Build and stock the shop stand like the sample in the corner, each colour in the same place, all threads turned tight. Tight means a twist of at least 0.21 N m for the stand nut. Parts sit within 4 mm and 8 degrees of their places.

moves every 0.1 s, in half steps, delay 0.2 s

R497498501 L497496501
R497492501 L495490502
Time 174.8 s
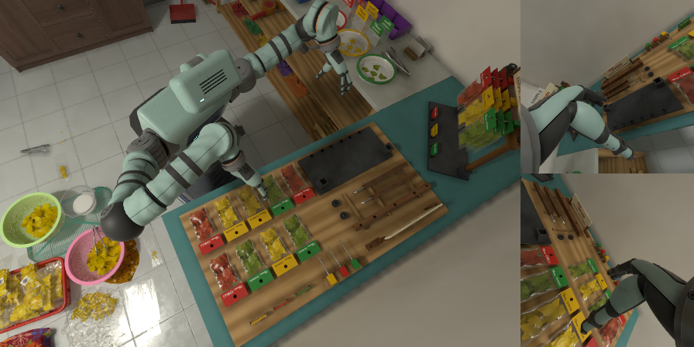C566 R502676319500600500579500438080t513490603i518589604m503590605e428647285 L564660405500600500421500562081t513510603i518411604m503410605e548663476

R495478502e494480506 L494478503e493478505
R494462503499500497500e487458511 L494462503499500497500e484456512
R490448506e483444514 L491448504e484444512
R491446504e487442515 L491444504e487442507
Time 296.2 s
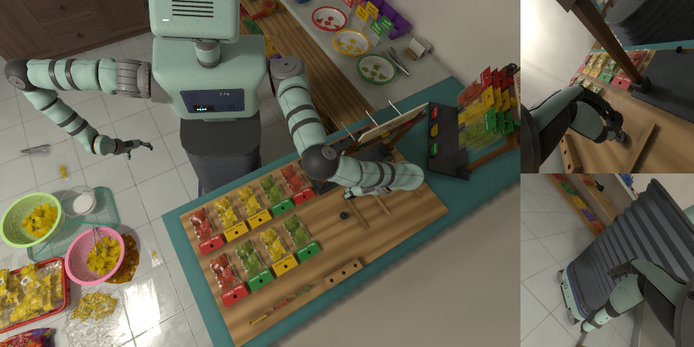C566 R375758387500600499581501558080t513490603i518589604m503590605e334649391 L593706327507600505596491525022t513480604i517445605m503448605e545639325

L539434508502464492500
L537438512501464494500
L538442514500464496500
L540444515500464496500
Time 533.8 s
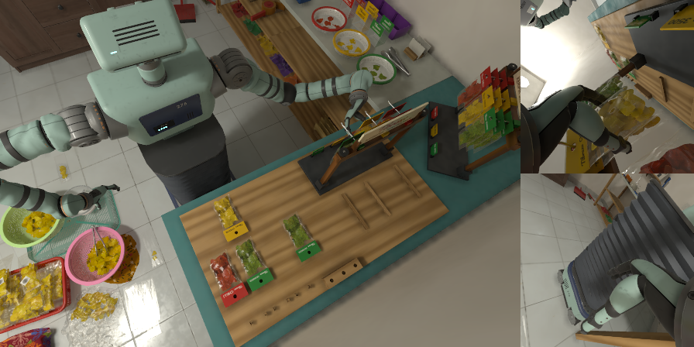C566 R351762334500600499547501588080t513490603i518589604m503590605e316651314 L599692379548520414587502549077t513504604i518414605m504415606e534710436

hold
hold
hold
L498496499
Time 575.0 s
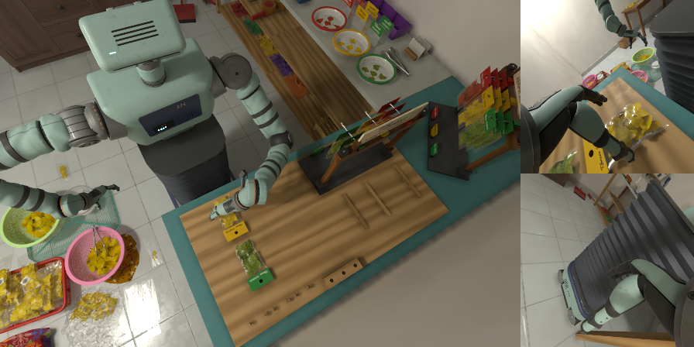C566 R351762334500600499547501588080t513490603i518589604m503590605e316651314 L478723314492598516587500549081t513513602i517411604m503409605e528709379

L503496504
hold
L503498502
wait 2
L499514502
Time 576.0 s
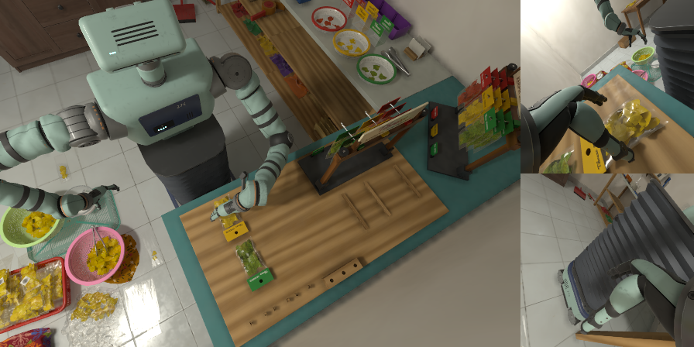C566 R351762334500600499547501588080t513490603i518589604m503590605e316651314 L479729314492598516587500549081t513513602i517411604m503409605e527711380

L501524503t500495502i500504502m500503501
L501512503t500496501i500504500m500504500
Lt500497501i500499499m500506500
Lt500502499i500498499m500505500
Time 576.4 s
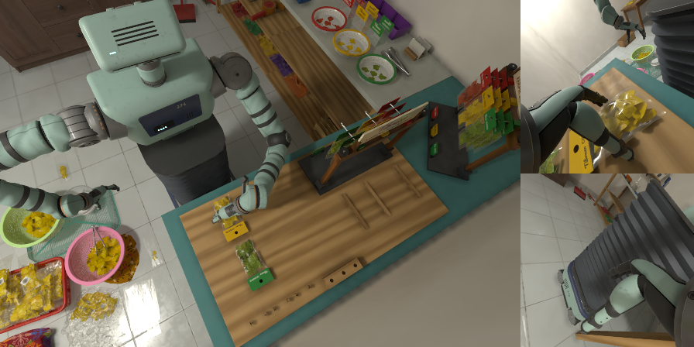C566 R351762334500600499547501588080t513490603i518589604m503590605e316651314 L479735314492598516587500549081t513509604i517415606m503412605e526713382

L501496503500498500500m500506501
Lm500506500
L499498502499500502500m500505500
Lm500505500
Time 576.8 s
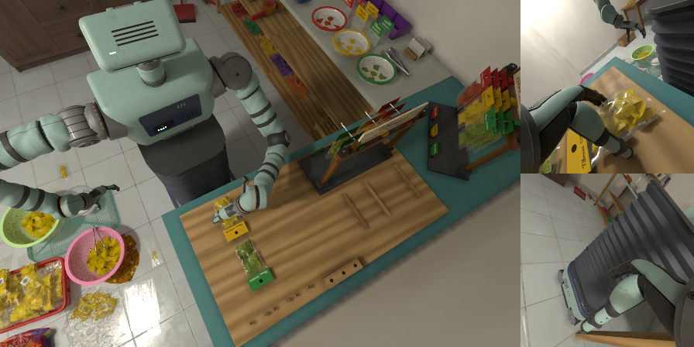C566 R351762334500600499547501588080t513490603i518589604m503590605e316651314 L479735314492598516587499549081t513510603i517414605m503418605e526713382

Lm500505500
Lm500505500
Lt500491502i500504501m500501500
L502492501t500486503i500507502
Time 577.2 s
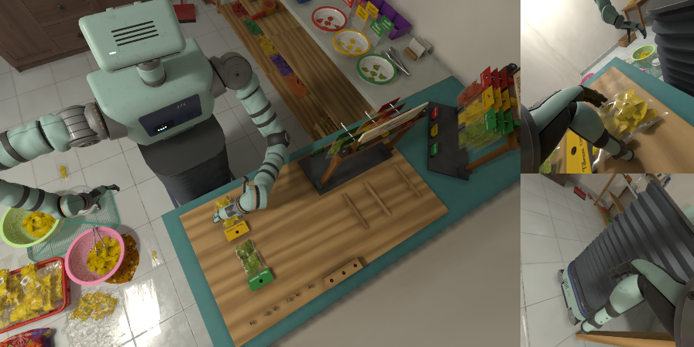C566 R351762334500600499547501588080t513490603i518589604m503590605e316651314 L479735314491598515587500549080t513512602i517413605m503424605e526713383

L501476503i500507502m500499500
L503456506498500499500t500490502i500507501m500503500
L519442515494502499500
L537438528488504500500
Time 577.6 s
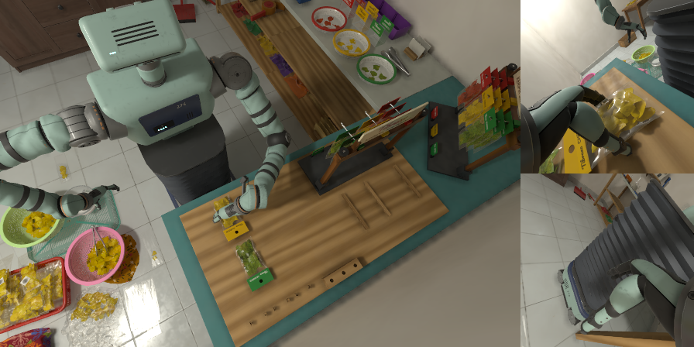C566 R351762334500600499547501588080t513490603i518589604m503590605e316651314 L479732314491598515587500549074t513506604i518415605m503424605e527711382

L558454548481504501500
L577472564475504500500e536504587
L583480572473506499500e529504603
L582484574472506496500e525498610
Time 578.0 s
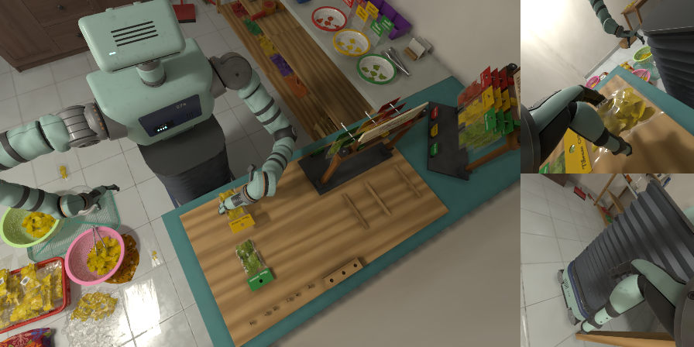C566 R351762334500600499547500588080t513490603i518589604m503590605e316651314 L488721321492600504588506547072t513506604i518417605m503425605e535710394

L579486576472504496500e518496615
L578488578472504496500e507494619
L577488580472504493500e495490619
L576488581471502491500
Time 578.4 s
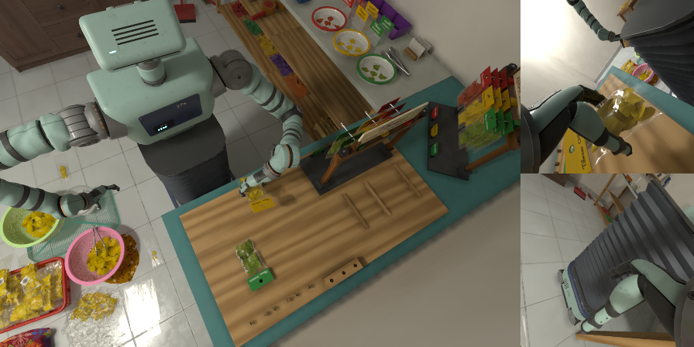C566 R351762334500600499547501588080t513490603i518589604m503590605e316651314 L506718337494598482590513542072t513506604i518417605m503425605e539709419

L572488584471502491500
L568488587472500489500
L567490588471500486500
L566492587469498485500e441488593
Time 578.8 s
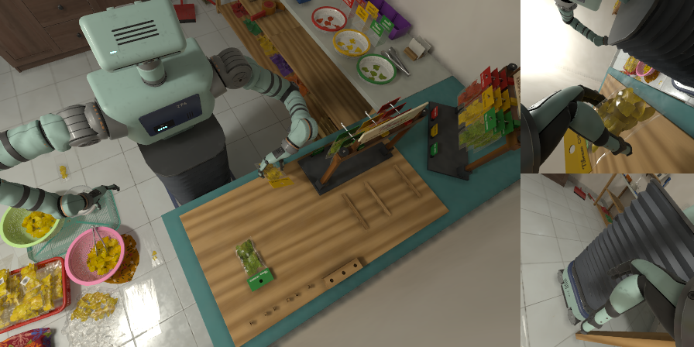C566 R351762334500600499547501588080t513490603i518589604m503590605e316651314 L523715354499592461591517537072t513506604i518417605m503425605e533706445

L563492588470496483500e432494581
L562492590471496482500
L562490585470494481500
L563490576470492481500
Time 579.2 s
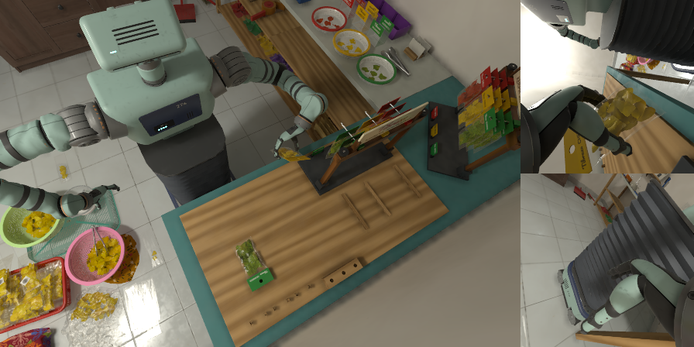C566 R351762334500600499547501588080t513490603i518589604m503590605e316651314 L537713372510580441593514535072t513506604i518417605m503425605e519703464

L567490565471490479500
L573490554471490479500
L580488545472490477500e490510497
L586486535472488477500
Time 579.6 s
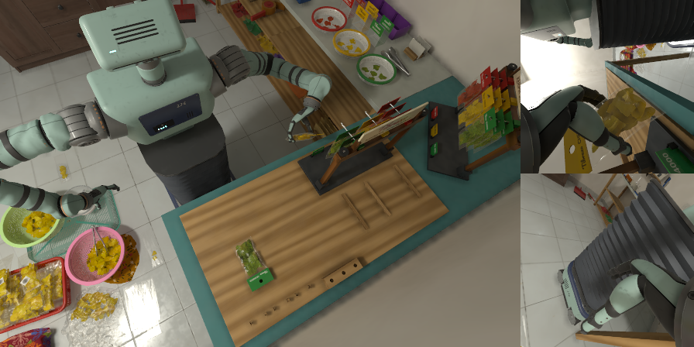C566 R351762334500600499547501588080t513490603i518589604m503590605e316651314 L551710387524562425592509537072t513506604i518417605m503425605e510702471

L593486522471488479500
L597484511471488479500
L599484496475488479500
L596484485477488480500
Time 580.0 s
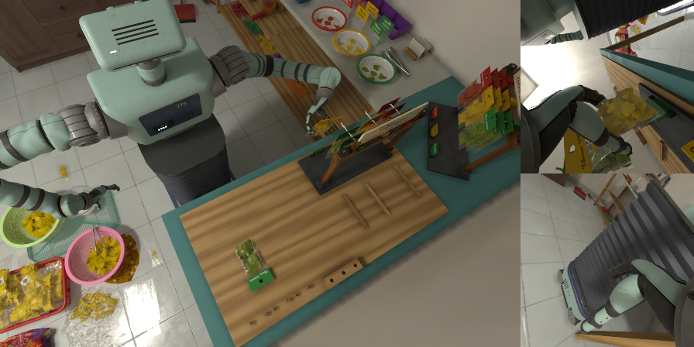C566 R351762334500600499547501588080t513490603i518589604m503590605e316651314 L574706393540535415590502543072t513506604i518417605m503425605e514705466

L577488481483490486500
L554492485489492491500
L527494492494494494500
L507496499
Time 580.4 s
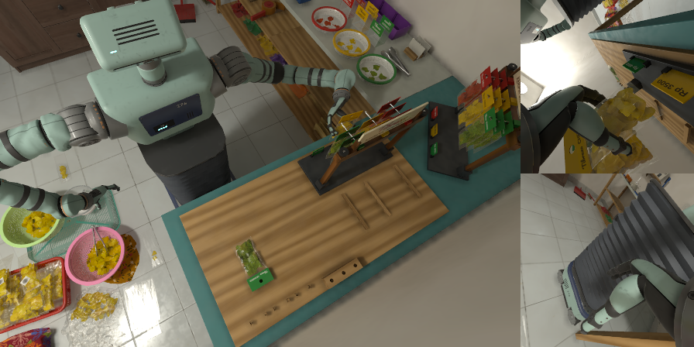C566 R351762334500600499547501588080t513490603i518589604m503590605e316651314 L591703389548519414588498548072t513506604i518417605m503425605e524705458

Lt501492501
L499498502
hold
hold
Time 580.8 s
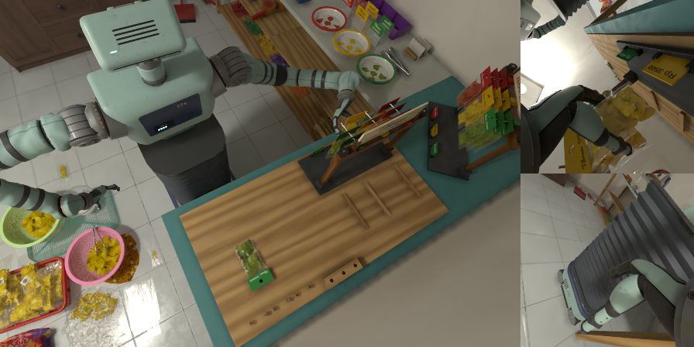C566 R351762334500600499547501588080t513490603i518589604m503590605e316651314 L592702389549518415587498550072t513506604i518417605m503425605e524705457

hold
hold
hold
L497496501
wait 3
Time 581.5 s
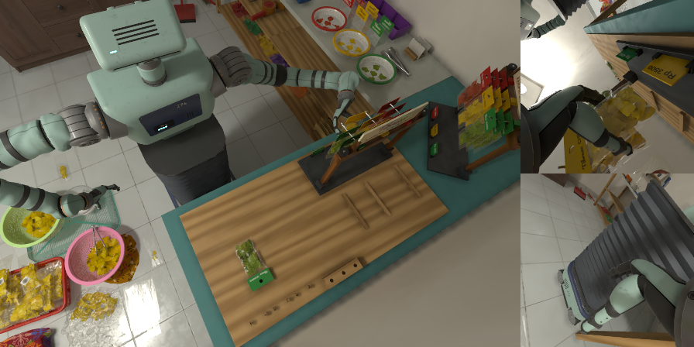C566 R351762334500600499547501588080t513490603i518589604m503590605e316651314 L592703389549518415587498550072t513506604i518417605m503425605e524705457

L498484503501492503500e490510497
L497470501503484504500
L498456499503484504500
L498450499501486503500
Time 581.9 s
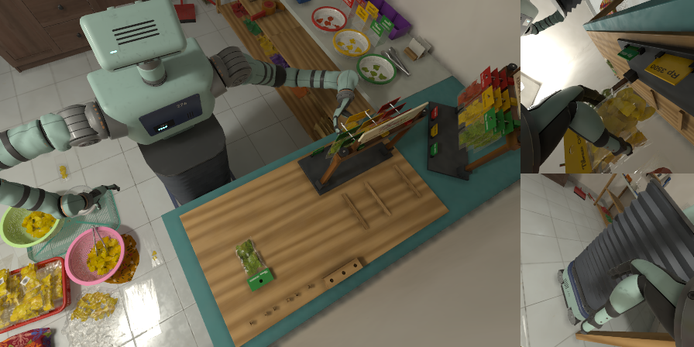C566 R351762334500600499547501588080t513490603i518589604m503590605e316651314 L592700389554520418584499555072t513506604i518417605m503425605e523707457

L499458497501492503500
L503472495
L506484490
L508494486
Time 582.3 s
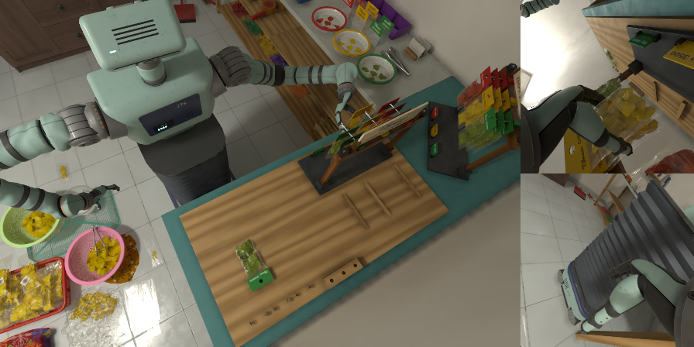C566 R351762334500600499547501588080t513490603i518589604m503590605e316651314 L593691388559522422580500560072t513506604i518417605m503425605e523706458

L509502484
L507504488
L501502494
hold
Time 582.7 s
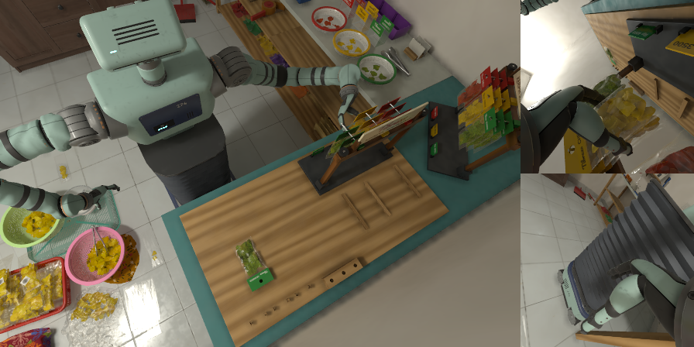C566 R351762334500600499547501588080t513490603i518589604m503590605e316651314 L595692385559522422580500560072t513506604i518417605m503425605e526706455

L499496502
L499496502
hold
Lt499492501
hold
L499500502
L500502500t500494501i500504501m500501500
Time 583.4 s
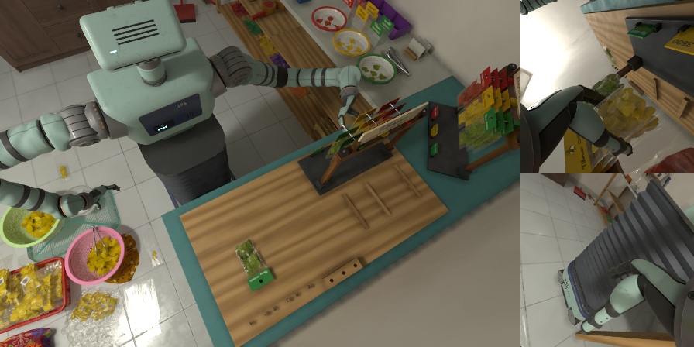C566 R351762334500600499547501588080t513490603i518589604m503590605e316651314 L595692384559522422580500560072t513506604i518417605m503425605e526706455

Lt500498500i500501500
L499498502t501500500i500499500m500499500
Lt501501500i500499500m500498500
L497498501t500502500i500498500m500498500
Lt500503500i500498500m500497500
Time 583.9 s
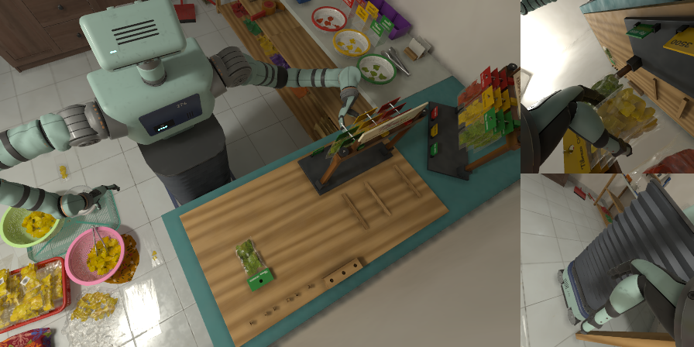C566 R351762334500600499547501588080t513490603i518589604m503590605e316651314 L595693384559522422580500560074t513507603i518416605m503425605e526706455

L497498501t500505499i500495499m500493500
L493496508t500506497i500493497m500485499
L488496516t500503499i500496498
L484496525
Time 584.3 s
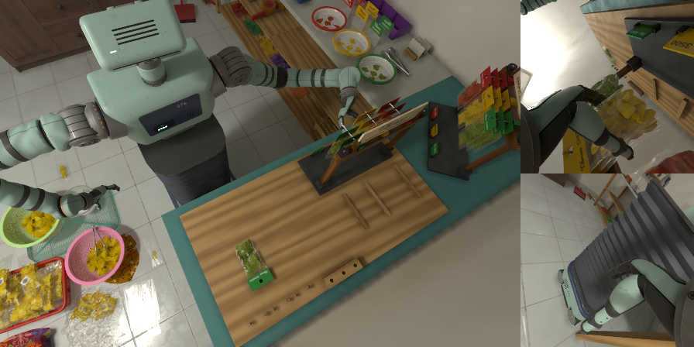C566 R351762334500600499547501588080t513490603i518589604m503590605e316651314 L594693385559522422580500560081t513512603i518409604m503416605e525706456

L483496530t500499500i500499499
L484496528
L486498524t500499500
L491498516t502500501
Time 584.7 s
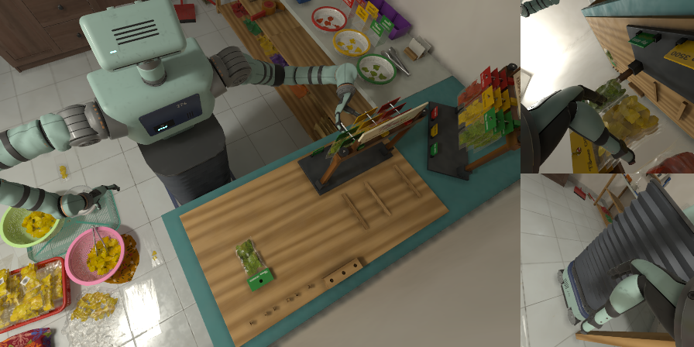C566 R351762334500600499547501588080t513490603i518589604m503590605e316651314 L591693390559522422580500560081t513514602i517412604m503408604e521706459

Lt501500501
hold
Lt499500500
hold
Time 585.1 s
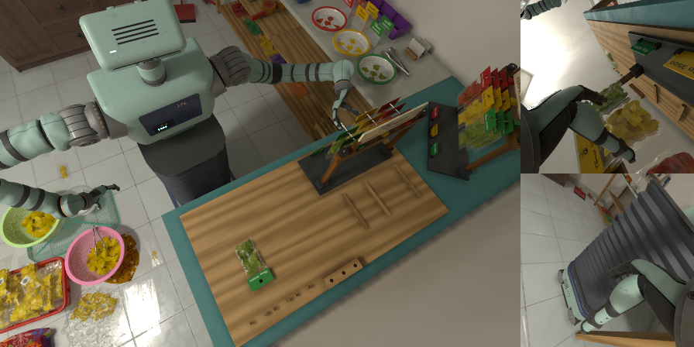C566 R351762334500600499547501588080t513490603i518589604m503590605e316651314 L590693392559522422580500560081t514513603i517412605m503408604e520706461

hold
hold
L476502498503502502500e488508500
L450510490508506507500
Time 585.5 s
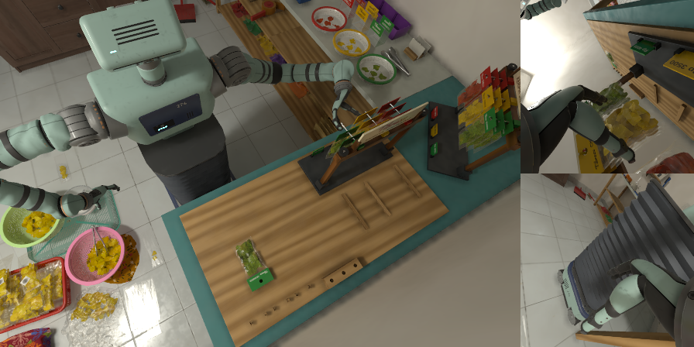C566 R351762334500600499547501588080t513490603i518589604m503590605e316651314 L590693392559522422580500560081t513513602i517412605m503408604e520706461

L431518473511510513500
L417524456514512517500
L412526448514512517500
L413526447515514518500e480514498
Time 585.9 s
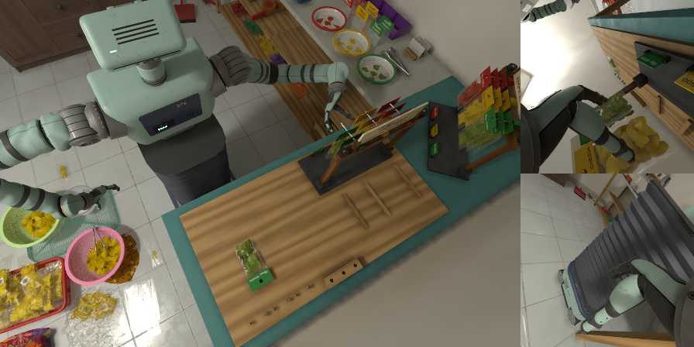C566 R351762334500600499547501588080t513490603i518589604m503590605e316651314 L578697387553531421583502556081t513513602i517412605m503408604e514709462

L414528445515514518500e489514491
L413528442515514518500
L416528437517514519500
L423526434518512517500
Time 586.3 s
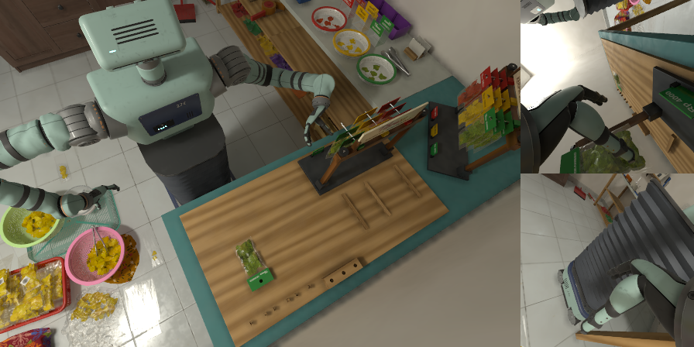C566 R351762334500600499547501588080t513490603i518589604m503590605e316651314 L556705373539548422587507548081t513513602i517412605m503408604e511711461

L428526428518512517500
L432526421518512517500e537516447
L437524416521510516500e544516433
L441520412522510514500e552510424
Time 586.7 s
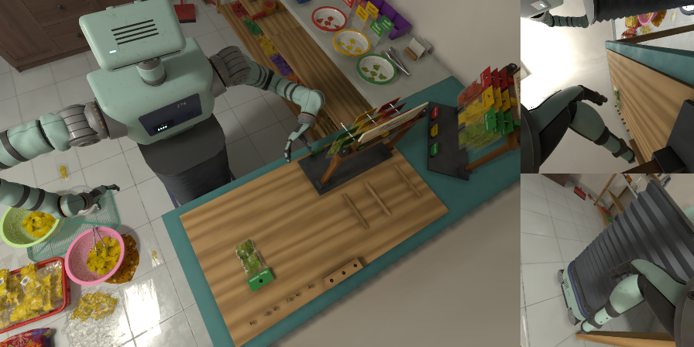C566 R351762334500600499547501588080t513490603i518589604m503590605e316651314 L540712357525563426590512542081t513513602i517412605m503408604e516714454

L446516408524508514500e555506409
L450512405525506512500
L455508401526506510500
L459506397528504511500
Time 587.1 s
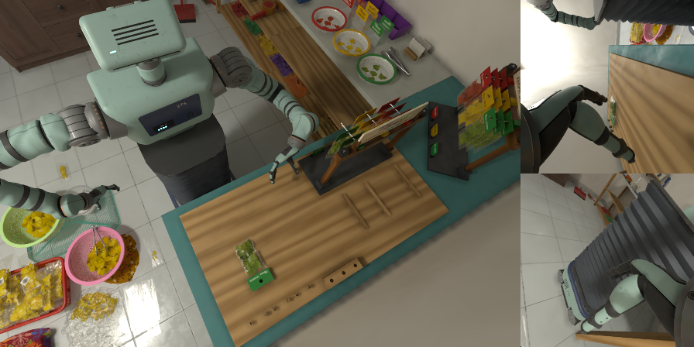C566 R351762334500600499547501588080t513490603i518589604m503590605e316651314 L529717340515576436591514539081t513513602i517412605m503408604e528716434

L465504395530502512500
L468502393531502510500
L468502393532500509500
L468502393530498508500
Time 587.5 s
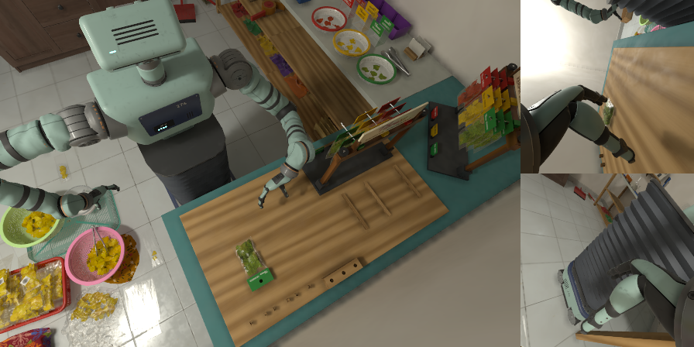C566 R351762334500600499547501588080t513490603i518589604m503590605e316651314 L519720314506590457591513540081t513513602i517412605m503408604e536712406

L466502394531496506500e481460366
L460504395531496506500
L456506398529494505500
L456506402529492502500
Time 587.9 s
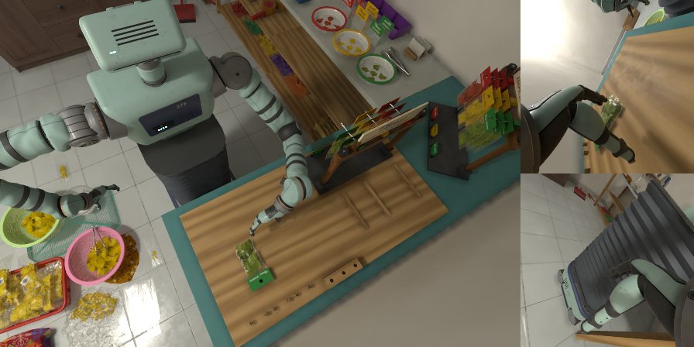C566 R351762334500600499547501588080t513490603i518589604m503590605e316651314 L512721294502598478590508544081t513513602i517412605m503408604e533702376

L462504424523492499500
L471500449516492500500
L484498475
hold
